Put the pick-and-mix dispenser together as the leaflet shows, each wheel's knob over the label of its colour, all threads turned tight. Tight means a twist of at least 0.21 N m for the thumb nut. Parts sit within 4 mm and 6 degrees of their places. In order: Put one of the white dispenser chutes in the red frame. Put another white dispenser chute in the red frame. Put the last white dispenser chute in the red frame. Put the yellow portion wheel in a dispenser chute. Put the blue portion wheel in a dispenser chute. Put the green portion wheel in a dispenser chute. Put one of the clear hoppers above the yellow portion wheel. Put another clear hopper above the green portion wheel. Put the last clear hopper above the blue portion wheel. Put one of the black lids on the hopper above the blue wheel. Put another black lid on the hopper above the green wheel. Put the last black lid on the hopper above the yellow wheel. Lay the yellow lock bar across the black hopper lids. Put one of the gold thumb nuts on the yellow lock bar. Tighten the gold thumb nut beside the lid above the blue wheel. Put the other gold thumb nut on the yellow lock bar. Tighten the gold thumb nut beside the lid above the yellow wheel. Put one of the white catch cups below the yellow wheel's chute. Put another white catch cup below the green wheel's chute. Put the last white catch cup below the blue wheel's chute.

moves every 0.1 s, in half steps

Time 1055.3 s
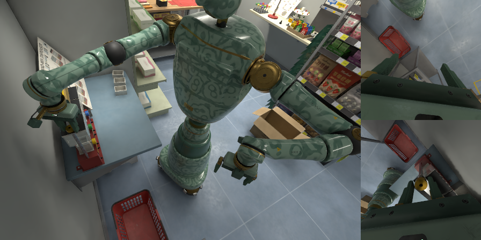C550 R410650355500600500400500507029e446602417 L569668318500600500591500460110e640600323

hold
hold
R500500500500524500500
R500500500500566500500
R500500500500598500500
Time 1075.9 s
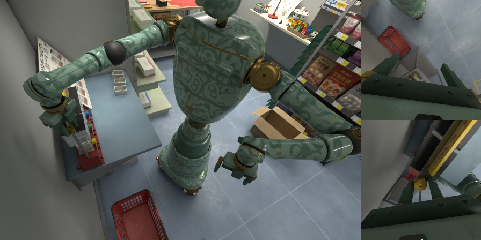C550 R410651355500600501532499595030e446602417 L569668318500600500591500460110e640601323

hold
hold
R501498501500524500500
R501498501500566500500
R501498501500596500500
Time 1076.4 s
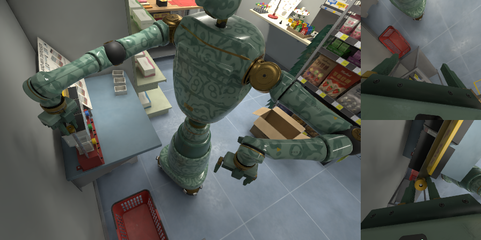C550 R410651355500600501552499586029e446602417 L569668318500600500591500460110e640601323

R501498501500604500500e499490501
R501498501500606500500
R501500501500606500500
R501500501500606500500
R500500500500606500500
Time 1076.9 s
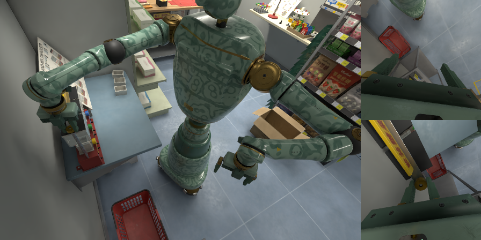C550 R410651355501600501600499507029e446600417 L569668318500600500591500460110e640600323

R500500500500606500500
R500500500500608500500
R501500501500608500500
R501500501500608500500
R501500501500608500500e497494506
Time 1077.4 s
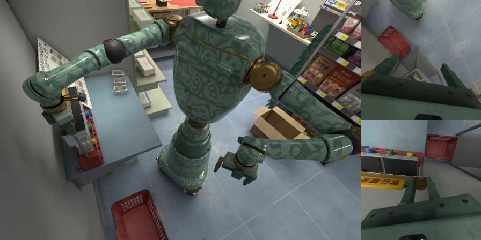C550 R410651355501600500563500422029e445600417 L569668318500600500591500460110e640600323

R501500501500606500500
R501500501500584500500
R501500501500544500500
hold
hold
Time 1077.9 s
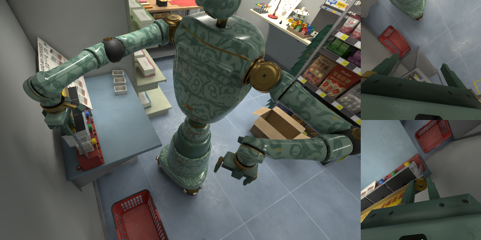C550 R410651355500600500510500400029e445599418 L569668318500600500591500460110e640601323

hold
hold
R500500500500522500500
R500500500500542500500
R500500500500534500500
hold
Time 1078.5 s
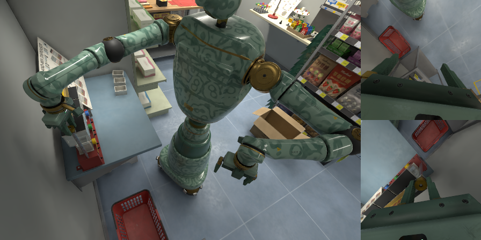C550 R410651355500600500491500400029e445599418 L569668318500600500591500460110e640601323

hold
R500500500500526500500
R500500500500544500500
R501500501500536500500
hold
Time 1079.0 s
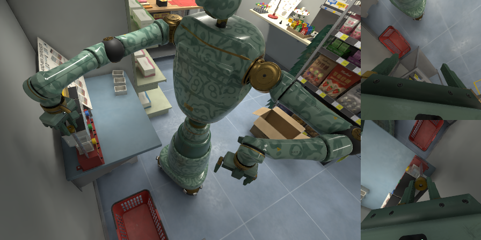C550 R410651355500600500470500404030e445599418 L569668318500600500591500460110e640601323

hold
hold
R499500501500524500500
R499500501500544500500
R501500501500534500500
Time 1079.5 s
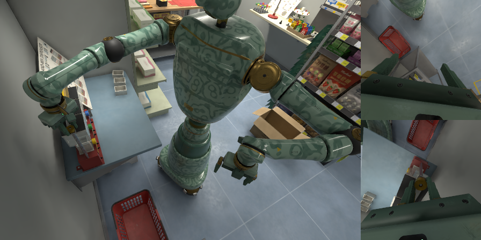C550 R410651355501600500455500411030e445599418 L569668318500600500591500460110e640601323

R501500501500512500500
R500500500500502500500
hold
hold
R500500503500522500500
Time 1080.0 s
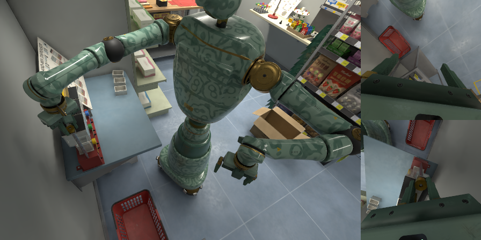C550 R410651354500600500450500414029e445599418 L569668318500600500591500460110e640601323

R500500503500542500500
R501500501500534500500
hold
hold
hold
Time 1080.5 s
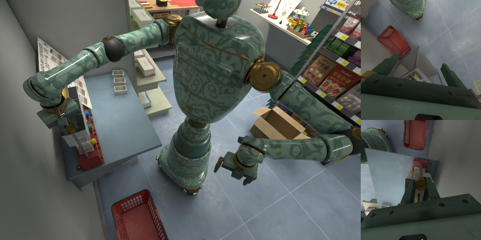C550 R410651354500600500433500425029e444598418 L569668318500600500591500460110e640601323

R501500501500502500510
hold
hold
hold
R499490501
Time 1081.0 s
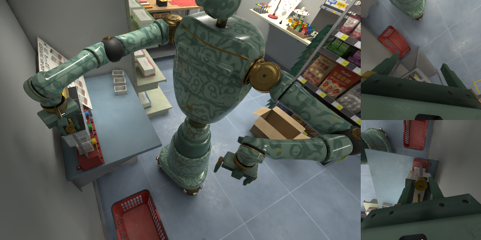C550 R410651355500600500433500426039e444599418 L569668318500600500591500460110e640601323

R499476501
R510460504500500500540
R525454512500500500540e474476531
R536460520500500500540e465480545
R545478526500500500511e467496549
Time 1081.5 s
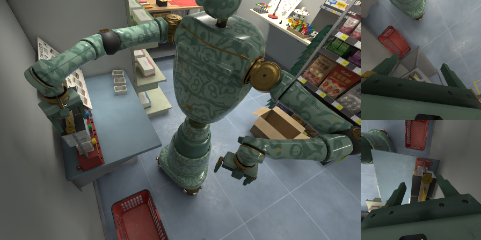C550 R415642357499600500433499426082e440594424 L569668318500600500591500460110e640600323

R545492523e474504539
R532498516e484498524
R518498510e493500513
R510498504e497498503
hold
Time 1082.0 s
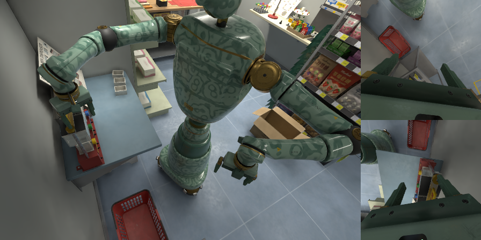C550 R421641360499600500433500426082e436594431 L569668318500600500591500460110e640600323

hold
hold
B499502502
B495506508
B489511515
B483516523
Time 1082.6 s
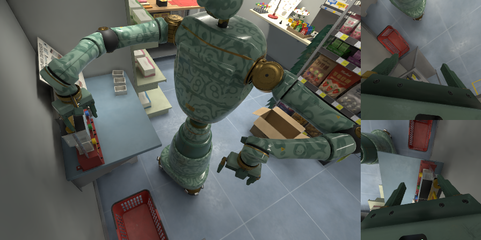C550 R425641357500600500434500424082e439594428 L574668318501600500592500462110e645601325

B478521530
B474526537
B470529541
B468530543
B468530544
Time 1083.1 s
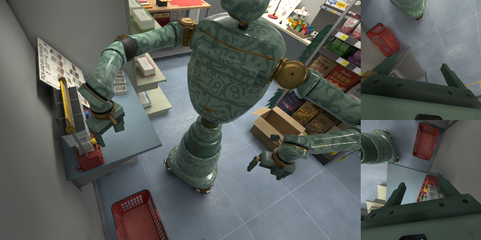C550 R457641341500600500445500416082e461594414 L609668323500600500597500474110e678600339

B467531545
B469529542
B472527539
B477523533
B481519526
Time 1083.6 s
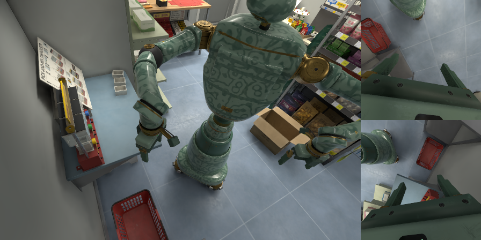C550 R493641330500600500458500409082e486594401 L646668334500600500599500489110e712600359

B487513518
B493507509
hold
hold
hold
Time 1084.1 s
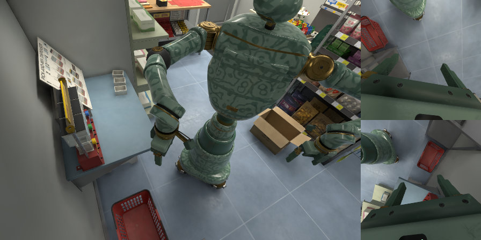C550 R501641328500600500461500408082e492594399 L654668337500600500600500492110e719600365

hold
hold
R501500501
R506506503500498497500
R515516504500494492500
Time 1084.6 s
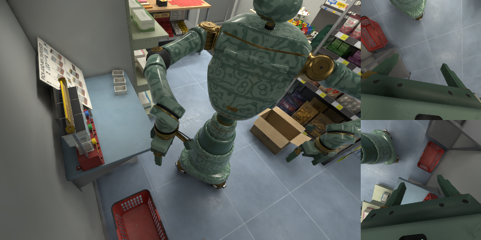C550 R501641328500600500461500408082e491595400 L654668337500600500600500492110e719600365

R527526507500490483500
R537532512499486476500e491542511
R545538518496484470500e488556517
R552542522495482466500e488564522
R555542525494482462500e488566528
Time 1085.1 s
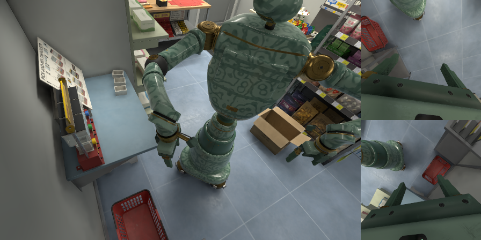C550 R511650331522598499474505404082e489606403 L654668337500600500600500492110e719600365

R556540529491482456500e490576535
R550534532487482455500e489580544
R542528537482484453500e491582554
R535522542477488453500e493584565
R522514546472492454500e496584576
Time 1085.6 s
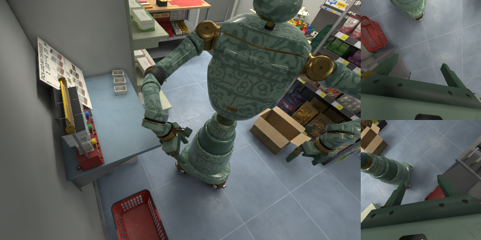C550 R523659340559580492490498401082e487627416 L654668337500600500600500492110e719600365

R506510550471496459500e499580585
R492504552469500463500e501574591
R479500556467506468500e504564599
R465496562465510475500e505554606
R452494569465512481500e508542612
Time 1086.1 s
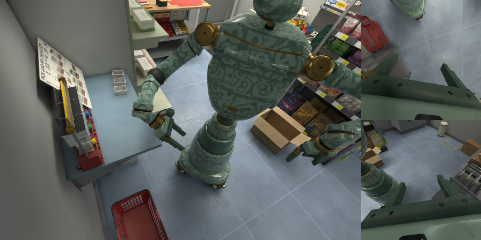C550 R520660354579554471484472405082e487645441 L654668337500600500600500492110e719600365

R438494574469516491500e507530613
R431494575475520500500e507514610
R429492580479520507500e505502609
R434486578481516512500e506490601
R441484574484514515500
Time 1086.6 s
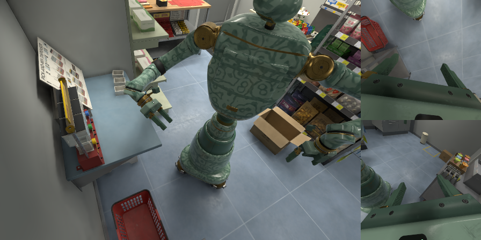C550 R503658374572545447470450419082e489648470 L654668337500600500600500492110e719600365

R448480570487510518500
R458478563488506520500e500472572
R468476556490504521500e499468565
R475476546493502518500e499468554
R481478538494500517500e498468544
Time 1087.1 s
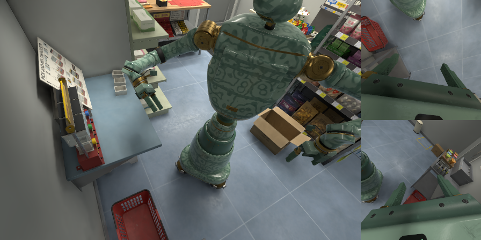C550 R492652390559550437476437427082e489641489 L654668337500600500600500492110e719600365

R487480530496500515500e498472535
R493484524497498514500e498478527
R495488518498498510500e500482520
R497492511e498488513
R499496504499500501500e500494506
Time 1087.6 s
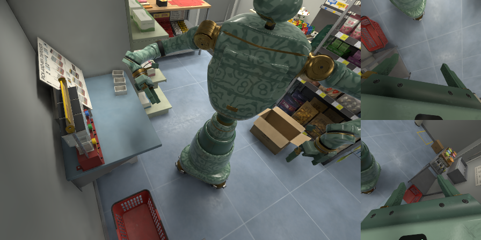C550 R490648396554554436483432428082e489635495 L654668337500600500600500492110e719600365

hold
R500498500
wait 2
R497500500500500503500
R483504503496502510500
R455512508488508520500e517514512
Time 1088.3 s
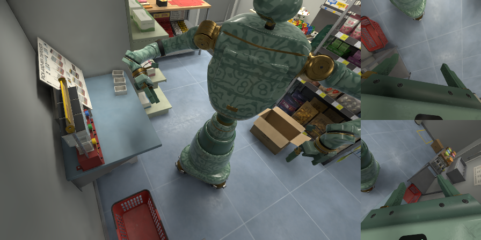C550 R488648396552555435485431430082e490635496 L654668337500600500600500492110e719600365

R422522517483516534500e531520520
R388530534479522551500e543524528
R360538563485526565500e556526535
R337548602493532576500e567526541
R329554649507534585500e580524545
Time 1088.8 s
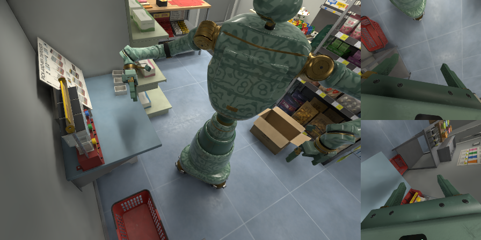C550 R458656410510560421509420441082e502641503 L654668337500600500600500492110e719600365

R339554693526534587500e587520547
R358552735543532584500e590512547
R393540757555530574500e588504542
R428528762564526560500
R462514740564522546500
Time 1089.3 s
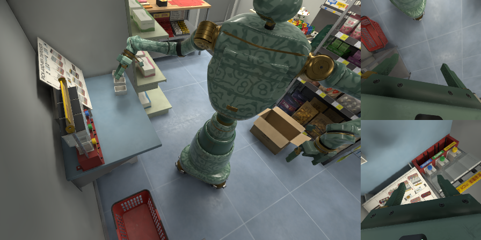C550 R426668469447570451534465413082e523644514 L654668337500600500600500492110e719600365

R486506703556518532500
R499498648542512520500
R502496582524508510500
R501498533513504504500
hold
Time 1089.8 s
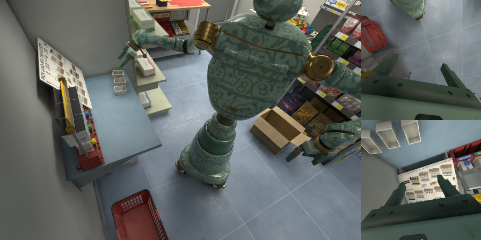C550 R424668502432570479529500404082e533642519 L654668337500600500600500492110e719600365

R500500500
hold
R500502500 L500500500
R500508500e501502504 L500508500e500510500
R500520500e501502513 L500522500e499520499
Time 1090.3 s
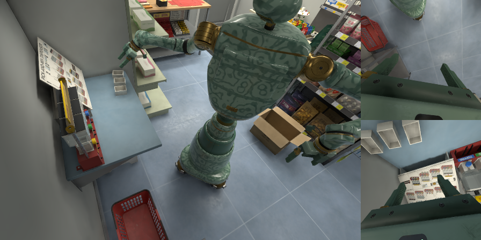C550 R424670502432571480529501404082e533642519 L654669337500600500600500492110e719601365

R501534499e503506517 L500534500e500532497
R501544499e503512514 L500544500e500538497
R500552500e501518510 L500554500e499544496
R500554500500500500500e500522506 L500556500e497542494
R500550500e500524503 L500550500e499540496
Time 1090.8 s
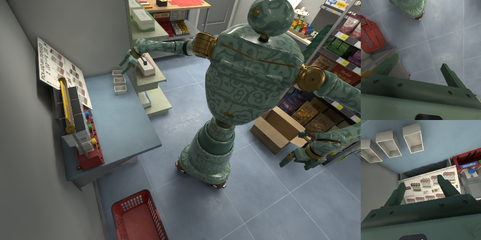C550 R425683501432571480529501404082e534646522 L654683337500600500600500492110e719611364

R500540500e499524501 L500540500e499534496
R500538500e499524501 L500538500501500499500e499532496
R500538500e499522501 L500538500e500530494
R500540500e500522500 L501540499e499530496
R500538500e500522500 L500538500e500526497
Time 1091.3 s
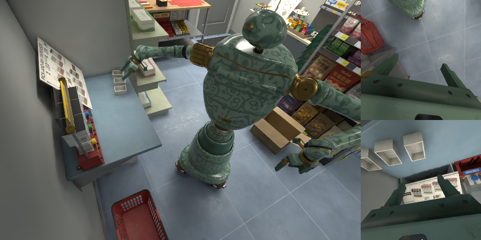C550 R424693501432571480529501404082e534652522 L654693337501600501600499492110e719620362

R501536501e500520500 L501536501e500526497
R501538501e500522500 L500536500e500526497
R500536500e499520499 L500538500e501526496
R500534500e499518499 L500536500e499522496
R500532500e499516499 L501532501e499518496
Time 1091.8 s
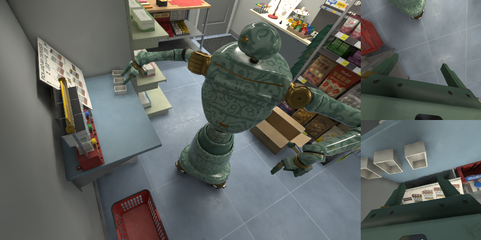C550 R424703501432571480529501404082e533657522 L654703337501600501600499492110e718627361

R500534500e499516499 L500532500e497516494
R500532500e499514499 L500530500499500501500e496512496
R500522500e499506501 L500520500e497502497
R501508501e499496501 Le500494500
Re500492503 L500502503
